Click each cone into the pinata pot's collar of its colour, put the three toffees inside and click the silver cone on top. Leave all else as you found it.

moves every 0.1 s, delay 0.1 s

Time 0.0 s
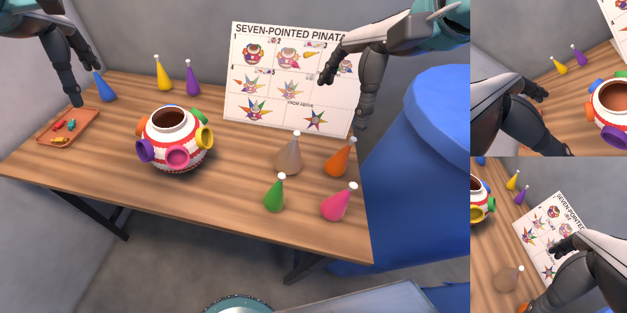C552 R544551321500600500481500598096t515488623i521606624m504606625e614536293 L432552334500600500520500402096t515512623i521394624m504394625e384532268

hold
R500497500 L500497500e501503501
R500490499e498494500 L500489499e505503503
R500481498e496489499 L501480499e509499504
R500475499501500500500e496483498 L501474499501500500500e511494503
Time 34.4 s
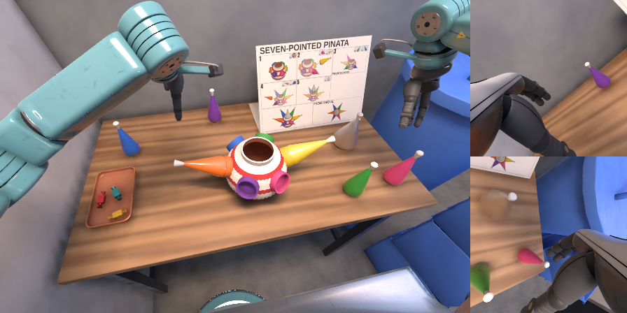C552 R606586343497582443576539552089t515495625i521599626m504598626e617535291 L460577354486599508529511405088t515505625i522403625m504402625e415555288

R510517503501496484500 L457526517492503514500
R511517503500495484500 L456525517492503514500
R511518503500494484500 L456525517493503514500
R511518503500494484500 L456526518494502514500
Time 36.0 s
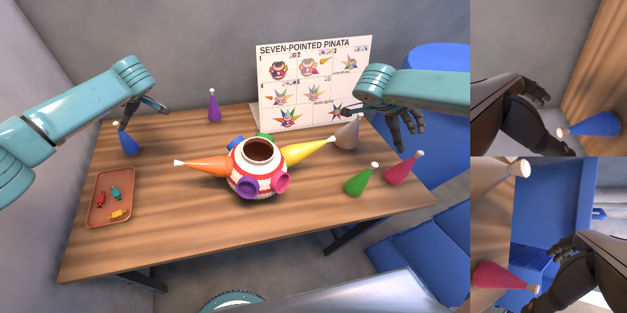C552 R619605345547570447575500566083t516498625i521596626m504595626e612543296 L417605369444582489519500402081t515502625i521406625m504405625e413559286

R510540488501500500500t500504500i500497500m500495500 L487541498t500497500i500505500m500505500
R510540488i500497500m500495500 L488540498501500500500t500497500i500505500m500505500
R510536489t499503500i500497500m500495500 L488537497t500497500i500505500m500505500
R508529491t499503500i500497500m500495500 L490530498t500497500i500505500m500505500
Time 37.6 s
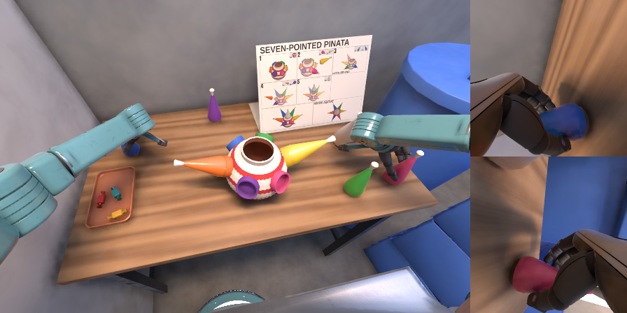C552 R625629338547571447575499566047t515513625i521581626m504569626e612552294 L409629367444582489520500402045t515489625i521430625m504429626e415569283

Rt500500499i500495500m500499500 Lm500506500
Ri500494499m500500499 Lm500506500
Ri500494500 Lm500506500
Ri500494500 Lt500492500i500503499m500501499
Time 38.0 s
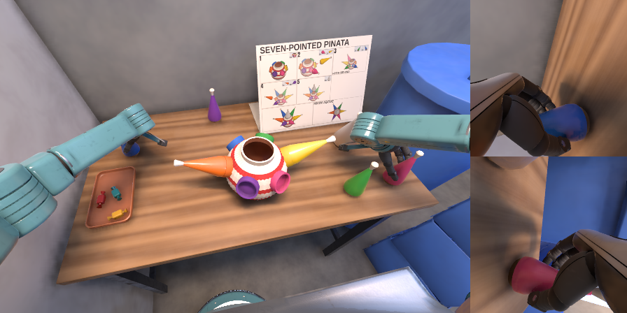C552 R625629338547571447575499566043t515513624i521575626m504567626e612552294 L409629367444582489520501402042t515490624i521431626m504436626e415569283

Ri500495500 Lt500484499i500508498m500502498
Rt500510500i500496499m500497499 Lt501480498i500510497m500504497
Rt501518499i500493498m500495499 Lt501480497i500511497m501506497
Rt502523497i500490497m500494498 Lt502480497i499512497m501507497
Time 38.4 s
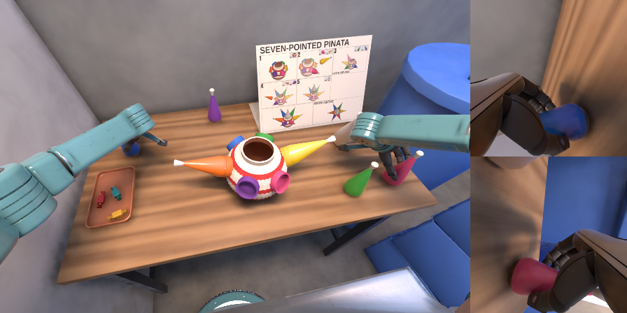C552 R625629338547571447575499566041t515513624i521571626m504567625e612552294 L409629367444582489520501402038t515487624i521432625m504436625e415569283

Ri499488497
Rt502522495i499485496m501491497
Lm500506498
Rt502523495
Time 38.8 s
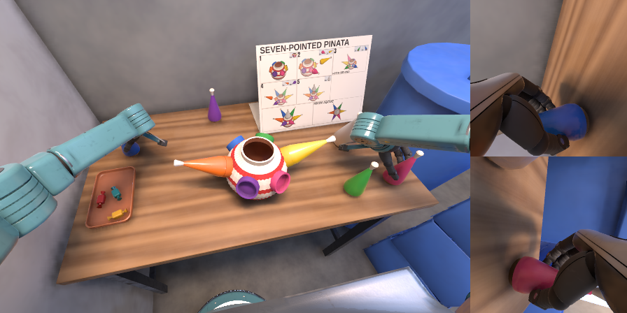C552 R625629338547571447575499566037t515516624i521571625m504566625e612552294 L409629367444582489520500402037t515487624i521433625m504437625e415569283

R500498500i500485496m500491497 L500499500
R500491500t502524495i500484496 L500492500
R499482500 L501482500
R496470499500503501500t502525495i499484496 L503475499500500499500e490487501
R492461497500506503500t502526494m500491497 L505472498499499498500
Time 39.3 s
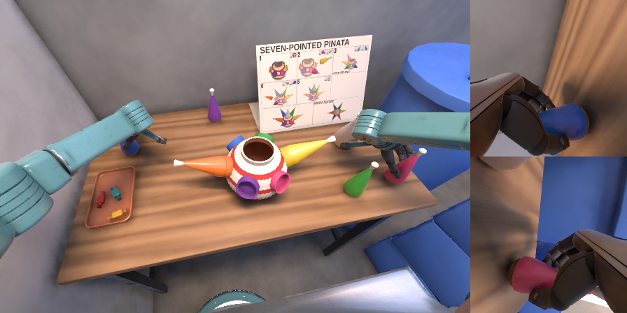C552 R625625338547571447575499566037t515516624i522570625m504566625e613550293 L409625367444582489520501402037t515486624i521432625m504437625e414568283

R484460496499510506500t502528494i499483495m500490497 L510472497499499496500
R479462494499513507500 L514475496499499494500
R476463493499515508500 L517476495499499492500
R475464493500516509500e499484503 L519478494498499491500i500512497
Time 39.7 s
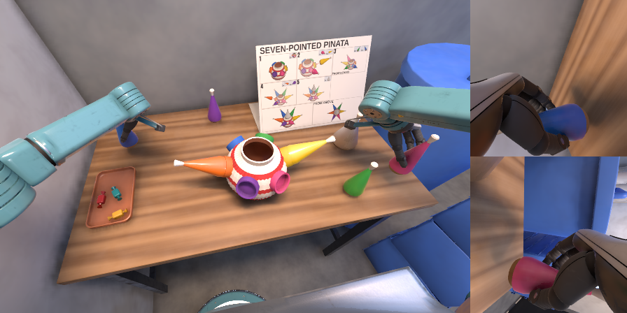C552 R617608336532574441584506553037t515516624i521570625m503565625e616543292 L414613366450586488521498402037t515486624i521432625m504437625e409562283

R475465493500516509500t502528493e497475505 L520478494498499492500
R475465492500516509500e495467506 L520478494498499492500
R475464492500516509500e495464503 L520479494498499491500
R475464492500515509500e495465500 L520479494498499491500e501493500
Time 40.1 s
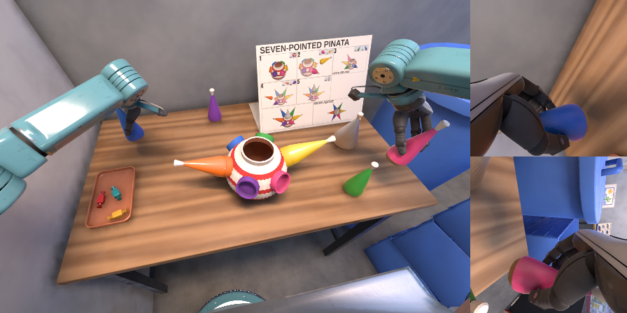C552 R607594332510577437592517536036t515516624i521570625m503565625e615534293 L422605363460590486521494402037t515486624i521432625m504437625e409560284

R475464492501515510500e496467498 L520479494499499491500e501493504
R475465492501516510500e497471495 L519481495498499492500e500493504
R475464492501515509500e497473494 L517481496498499493500
R477466492501514509500e498477493 L515484496498499494500
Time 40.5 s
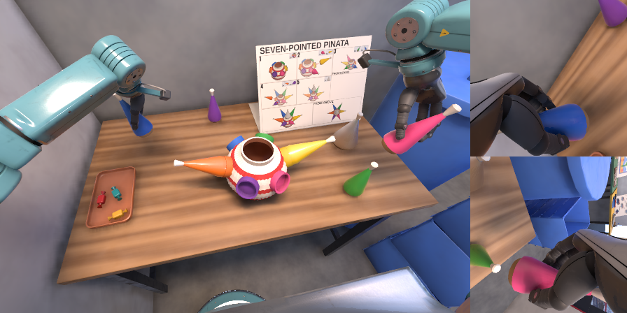C552 R595580329486578439594529515036t515516624i521570625m503565625e614520292 L431597361472594483521489403037t515486624i521432625m504437625e409557285

R481472493501511508500e499482493 L512487496499500495500
R486480495501509506500e499487495 L509491497499500496500
R492489497e499492497 L505495499499500497500
R497496499500502501500
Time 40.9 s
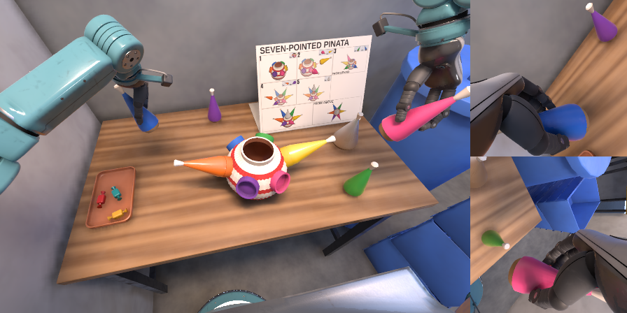C552 R587568326467577445592540501036t515516624i521570625m503565625e613512289 L436591359479596481521486403037t515486624i521432625m504437625e410555286

hold
hold
hold
B502498492
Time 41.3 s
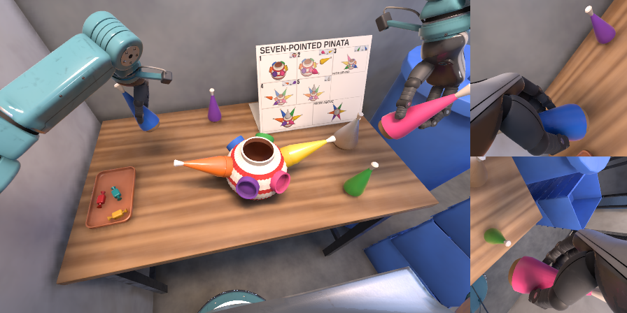C552 R586566326466576445591540499036t515516624i521570625m503565625e613512289 L437590359480596481521485403037t515486624i521432625m504437625e410554286

B506494477
B510490460
B513487447
B515484438
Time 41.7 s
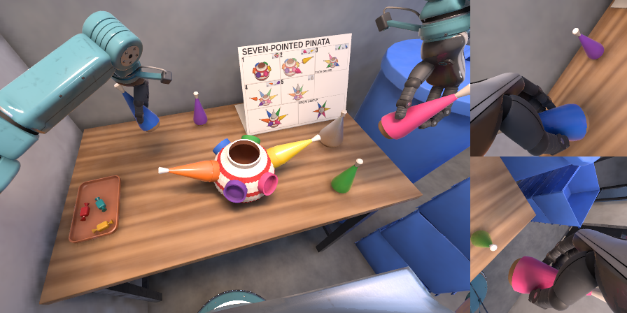C552 R586566326466576445592540499036t515516624i521570625m503565625e611512290 L437591359480596481521485403037t515486624i521432625m504437625e408554283

B516483433
B516483432
B515484435
L500500499501500500500 B513485442
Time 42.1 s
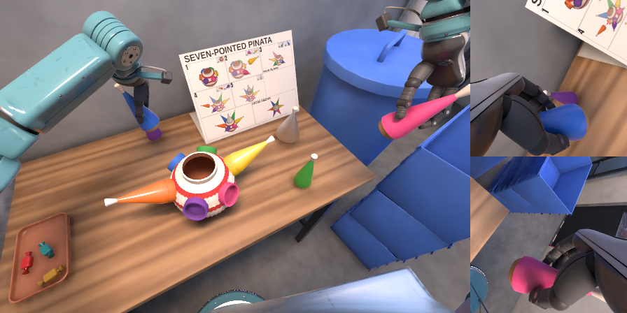C552 R586567326466576445591540499036t515516624i521570625m503565625e611512290 L437591359480596480521484403037t515486624i521432625m504437625e408554283

B510488454
B507492469
B504497485
hold
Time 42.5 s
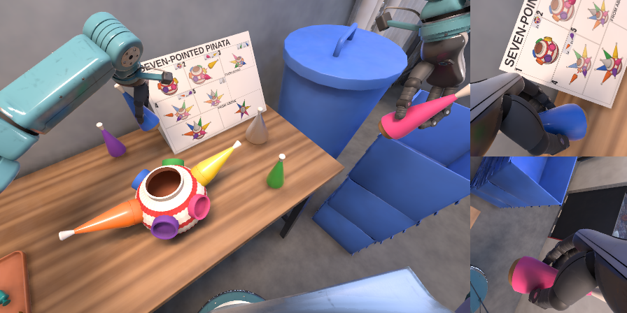C552 R586567326465576445591541499036t515516624i521570625m503565625e612512289 L437591359480596481521485403037t515486624i521432625m504437625e409554285

hold
hold
hold
hold
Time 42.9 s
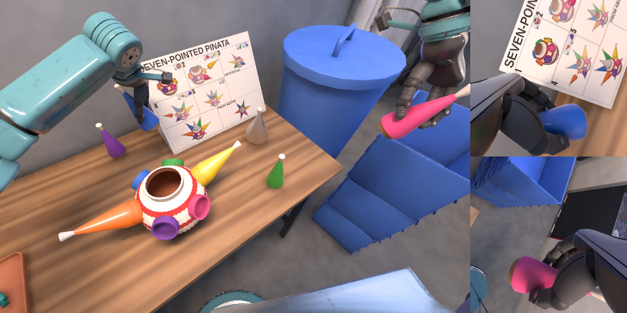C552 R586566326466576445591540499036t515516624i521570625m503565625e613512289 L437591359480596481521485403037t515486624i521432625m504437625e410555286

hold
R488505495502499502500 L497502496500501497500
R475511489505499504500 L494503492500503493500
R463515484507498505500 L490505488500504490500
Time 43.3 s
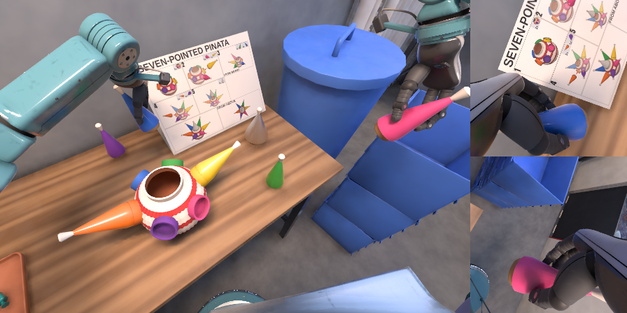C552 R582568325465577447591542501036t515516624i521570625m503565625e613512288 L436591358483597481519485403037t515486624i521432625m504437625e409555285

R457518482508498507500 L488506486500504488500
R454520481509497508500e501500499 L488507485499505487500
R453520480509497508500e500503502 L488507484499506486500
R453520480509497509500e498508506 L487507484499506486500t502480497i499513496
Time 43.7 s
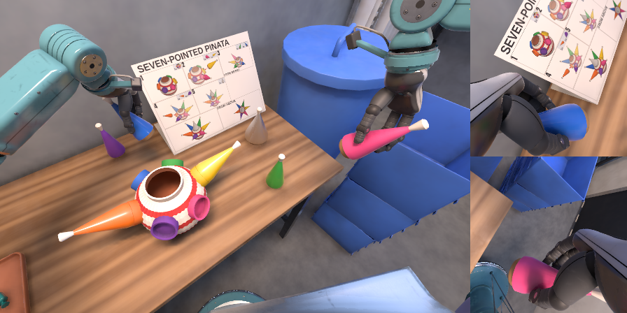C552 R564576317460579455586550510036t515516624i521570625m503565625e615513288 L432594352499598482509482402037t515486624i521432625m504437625e399560278

R453521480508497509500 L487507484498505487500
R453520481508497509500 L488507485498505487500
R453520481508497510500 L487507485498506486500
R452520481508496510500 L487508484498506486500i500512497m500505499
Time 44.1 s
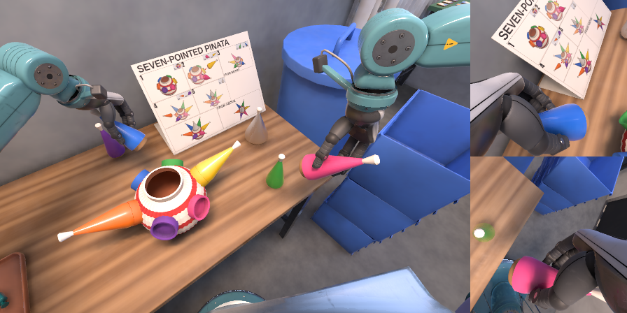C552 R544584309452579462579558521036t515516624i521570625m503565625e612515292 L427597345516596479497479402037t515487624i521433625m504437625e390564269

R453521481508496510500e475500521 L487508484497506487500t502479497
R453521482508496510500e471500523 L487508485497506487500
R453521481508495510500m501490496e466503525 L488508486497506487500t502480497i499513496m501506498
R453521481508495510500e463507526 L488508486497506487500
